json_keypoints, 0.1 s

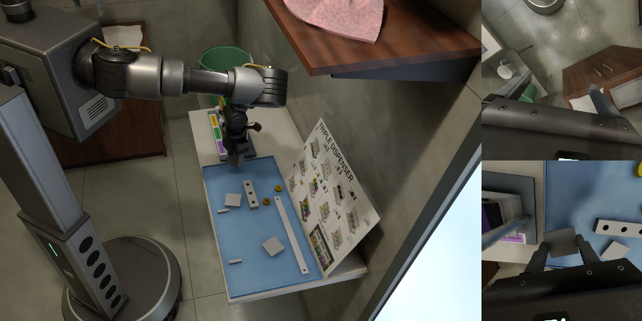R 385 -411 917, 1 0 -100, -50 -87 -1, 55. L 539 329 1261, 0 0 -100, 0 100 0, 110. Camera -493 -888 1941, 62 32 -72, 47 -88 1
{"right": {"points": [384.3, -411.5, 1036.9, 404.0, -378.9, 917.1, 366.6, -443.6, 916.7]}, "left": {"points": [539.3, 329.0, 1381.1, 539.3, 394.1, 1261.2, 539.3, 264.1, 1261.1]}}

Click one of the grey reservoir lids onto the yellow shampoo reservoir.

{"right": {"points": [394.7, -368.7, 1069.8, 412.0, -342.0, 949.7, 377.6, -395.9, 949.8]}, "left": {"points": [539.8, 329.9, 1380.7, 539.7, 394.8, 1260.6, 539.8, 264.8, 1260.7]}}
